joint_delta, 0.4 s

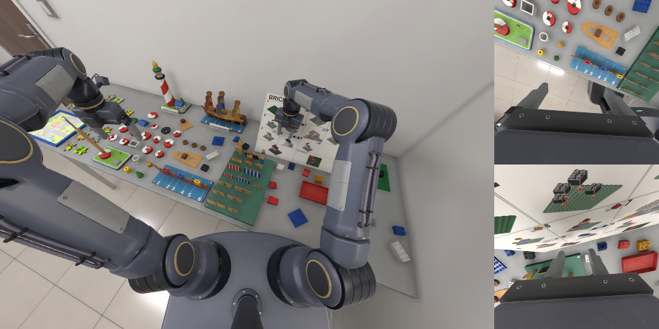R joints -11 53 -2 59 -19 72 44, 612 -140 152, 0 0 -100, -46 -89 0, 46. L joints 10 12 -16 77 -15 83 -24, 415 455 307, 0 0 -100, 0 -100 0, 110. Torso joints 473. Base. Camera 45 5 715, 56 3 -83, 6 -100 0

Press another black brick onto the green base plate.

R425624497366515533593500 B500500500
